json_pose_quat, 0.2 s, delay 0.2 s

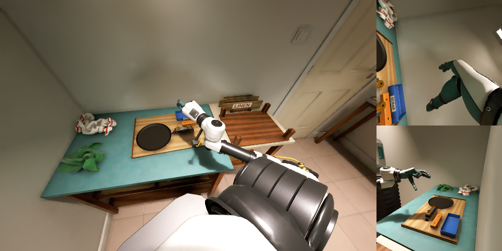R 461 -371 1055, 71 -45 -53, 70 44 56, 96, tips 15 -12 123, 24 105 124, 6 106 125, -10 40 66, -21 39 60. Base. Head -38 47. Camera 59 -55 1493, 53 -42 -74, -62 -79 1
{"arm": {"position": [0.461, -0.371, 1.055], "rotation": [0.481, 0.526, 0.700, 0.039], "gripper": 0.096, "thumb": [0.015, -0.012, 0.123], "index": [0.024, 0.105, 0.124], "middle": [0.006, 0.106, 0.125], "ring": [-0.010, 0.040, 0.066], "little": [-0.021, 0.039, 0.060]}, "base": [0.000, 0.000, 0.000], "head": [-0.667, 0.817]}

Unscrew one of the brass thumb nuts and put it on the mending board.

{"arm": {"position": [0.445, -0.376, 1.013], "rotation": [0.344, 0.652, 0.665, 0.116], "index": [0.024, 0.106, 0.124], "middle": [0.005, 0.106, 0.125]}, "head": [-0.665, 0.816]}
